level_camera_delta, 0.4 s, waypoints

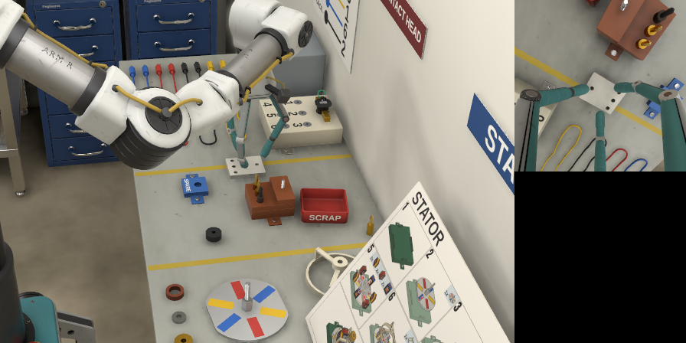R 22 977 1346, 0 100 0, -98 0 -22, 47, tips 0 -27 200, 27 16 200, -27 16 200. Base. Camera 1018, 2 60 80, 100 -4 0

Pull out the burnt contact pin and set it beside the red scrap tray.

R512449433500470500477t500513499i488493498m512494498 B500500500
